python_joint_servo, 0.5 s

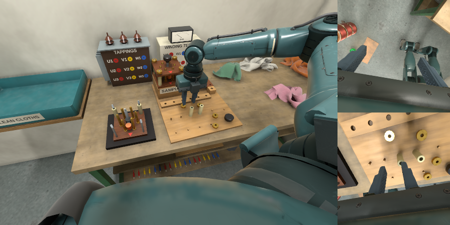R joints 106 64 -119 105 93 -74 53, 436 -333 107, -1 0 -100, -25 -97 0, 32. L joints 0 114 17 117 120 -93 32, 332 365 313, 0 0 -100, 0 -100 0, 110. Torso joints 387. Base. Head -30 48. Camera 98 -40 514, 58 -34 -74, -50 -87 0
right.servo_j([1.849, 1.111, -2.075, 1.830, 1.632, -1.298, 0.932])
right.gripper.move(0.032)
left.servo_j([0.005, 1.998, 0.297, 2.050, 2.087, -1.618, 0.557])
left.gripper.move(0.110)
torso.move(0.387)
base.move(0.000, 0.000, 0.000)
head.move(-0.522, 0.832)

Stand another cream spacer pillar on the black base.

right.servo_j([1.860, 1.161, -2.113, 1.849, 1.611, -1.275, 0.898])
left.servo_j([0.005, 2.000, 0.298, 2.049, 2.088, -1.619, 0.557])
